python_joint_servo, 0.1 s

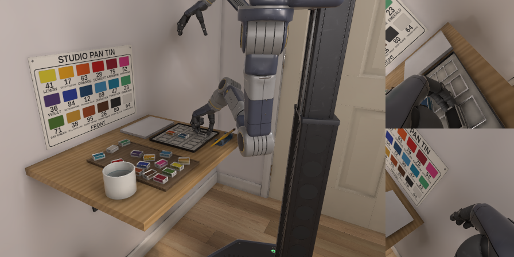R joints 92 88 -45 111 93 -98 18, 366 -383 409, 0 0 -100, 100 0 0, 96, tips 15 -12 123, 21 106 124, 4 106 125, -13 107 122, -28 104 102. L joints -88 11 17 93 -32 -78 49, 278 -156 28, 2 -1 -100, -93 36 -2, 34, tips 14 -22 124, 23 -71 125, 6 -71 125, -10 -42 56, -22 -42 51. Torso joints 674. Base. Camera 117 965 495, 17 -91 -37, -98 -18 0
right.servo_j([1.608, 1.534, -0.783, 1.939, 1.617, -1.708, 0.320])
right.gripper.move(0.096)
right.move_thumb(0.015, -0.012, 0.123)
right.move_index(0.021, 0.106, 0.124)
right.move_middle(0.004, 0.106, 0.125)
right.move_ring(-0.013, 0.107, 0.122)
right.move_little(-0.028, 0.104, 0.102)
left.servo_j([-1.533, 0.186, 0.293, 1.620, -0.558, -1.354, 0.861])
left.gripper.move(0.034)
left.move_thumb(0.014, -0.022, 0.124)
left.move_index(0.023, -0.071, 0.125)
left.move_middle(0.006, -0.071, 0.125)
left.move_ring(-0.010, -0.042, 0.056)
left.move_little(-0.022, -0.042, 0.051)
torso.move(0.674)
base.move(0.000, 0.000, 0.000)

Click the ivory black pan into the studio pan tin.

right.servo_j([1.608, 1.534, -0.783, 1.938, 1.616, -1.707, 0.319])
left.servo_j([-1.531, 0.180, 0.292, 1.600, -0.559, -1.331, 0.874])
left.gripper.move(0.020)
left.move_thumb(0.017, -0.050, 0.116)
left.move_index(0.022, -0.055, 0.121)
left.move_middle(0.006, -0.058, 0.121)
left.move_ring(-0.011, -0.042, 0.057)
left.move_little(-0.021, -0.041, 0.052)
